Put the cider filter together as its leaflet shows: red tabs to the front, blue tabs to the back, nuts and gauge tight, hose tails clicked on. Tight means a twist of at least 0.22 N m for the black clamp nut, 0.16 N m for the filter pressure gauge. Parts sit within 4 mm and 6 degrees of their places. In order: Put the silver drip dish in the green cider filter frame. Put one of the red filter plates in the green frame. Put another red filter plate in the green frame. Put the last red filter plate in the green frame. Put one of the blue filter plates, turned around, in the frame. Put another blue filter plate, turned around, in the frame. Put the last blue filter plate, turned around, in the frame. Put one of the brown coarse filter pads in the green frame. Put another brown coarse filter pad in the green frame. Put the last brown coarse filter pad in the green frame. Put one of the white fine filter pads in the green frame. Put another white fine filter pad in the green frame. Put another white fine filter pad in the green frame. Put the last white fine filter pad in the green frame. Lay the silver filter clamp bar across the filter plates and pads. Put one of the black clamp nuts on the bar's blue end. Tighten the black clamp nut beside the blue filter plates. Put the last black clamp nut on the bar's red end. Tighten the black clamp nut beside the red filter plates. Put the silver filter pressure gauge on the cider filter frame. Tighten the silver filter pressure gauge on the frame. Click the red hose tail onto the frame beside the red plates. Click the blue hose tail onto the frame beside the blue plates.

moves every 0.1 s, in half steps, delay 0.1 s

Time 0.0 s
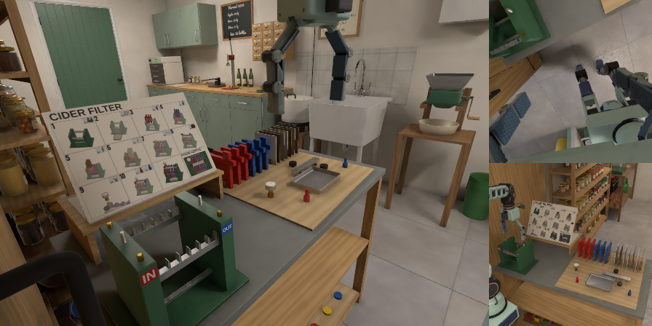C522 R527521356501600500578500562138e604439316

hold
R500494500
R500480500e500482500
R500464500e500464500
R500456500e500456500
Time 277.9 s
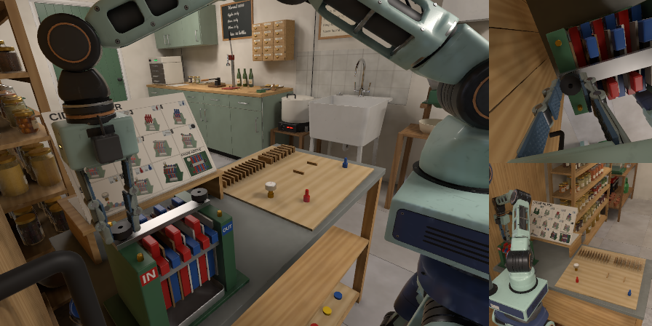C522 R446566342500600500584500555032e523467372

R501502498500610500500
R501502498500610500500
R501502498500608500500e502490475
R501502498500610500500
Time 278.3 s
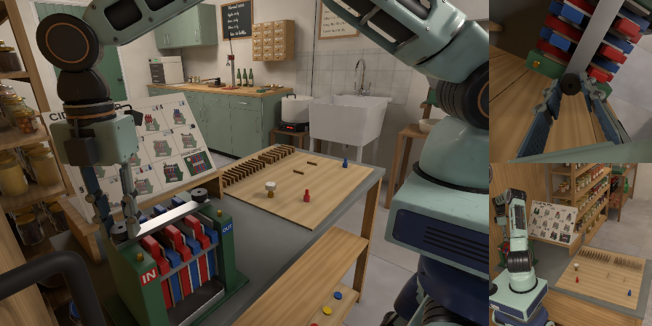C522 R446566342500600500597500475032e524464366

R501502498500602500500
R501502498500562500500
R501502498500524500500
hold
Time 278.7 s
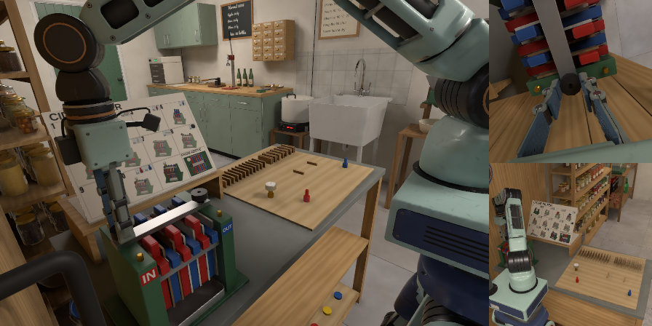C522 R446566342500600500568500427032e525462362

hold
R501502498500504500528
hold
hold
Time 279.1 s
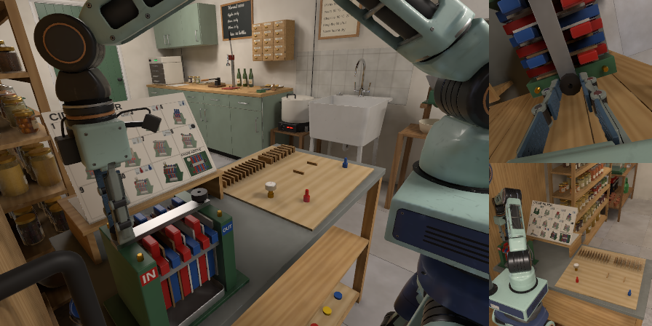C522 R446566341500600500567500426043e525462362

hold
hold
hold
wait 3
R500480500
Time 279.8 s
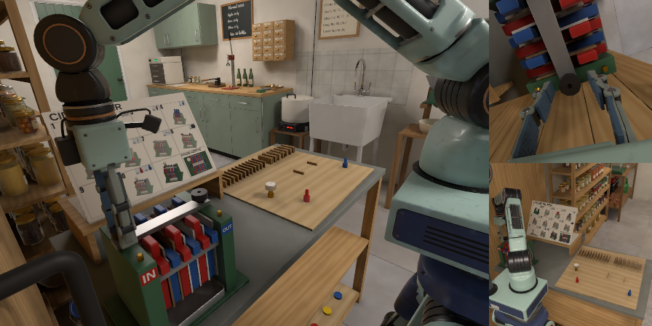C522 R446566341500600500567500425061e525462362

R503458505500498500500
R519446531500488500500
R539446563500474500500e545456544
R556458589500464500500e560450557
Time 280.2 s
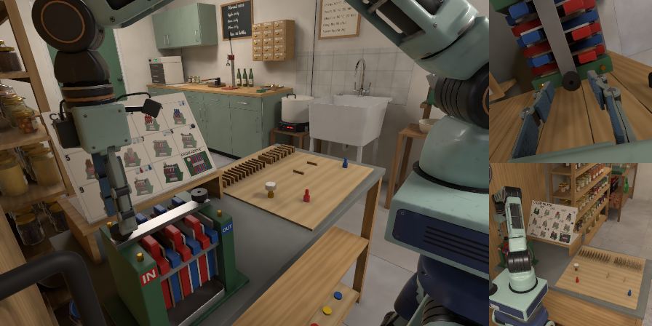C522 R449557346500600501571500430060e531456366

R566472603500460500500e563452558
R569488608501458498500
R570498610501456498500
R570510610501458498500
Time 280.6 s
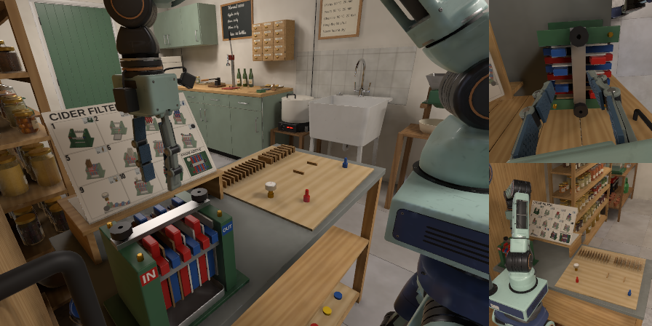C522 R463552368499600500589501455060e545446378

R569516608501458498500
R567522605501460498500
R567526607501460498500e545494550
R569528608500458500500
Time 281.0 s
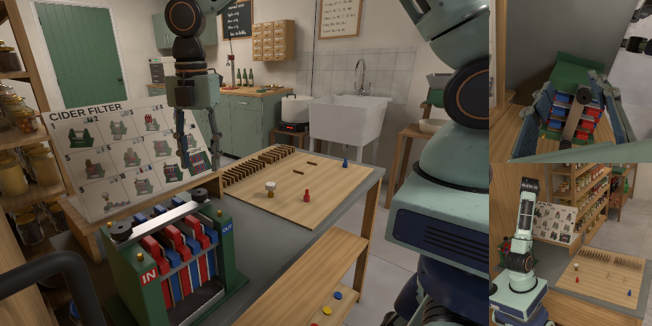C522 R478556391499600500599501484060e556443388

R568528610500458500500
R565528605501460498500
R566528603501460498500
R568532603501460498500e538514552
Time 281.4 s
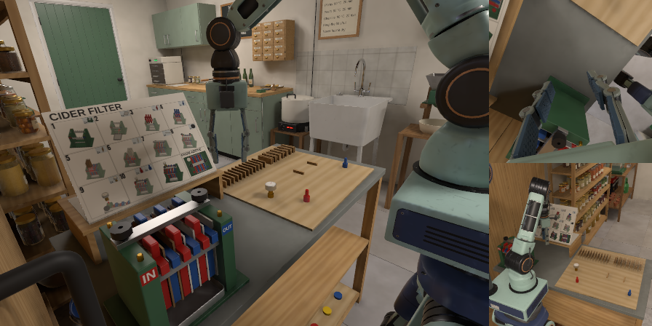C522 R493562414499600499599501516060e565444398

R565532600502462501500e537518554
R560534597502462501500e536522551
R559536592502462501500e532526552
R556542587501464498500e530532551
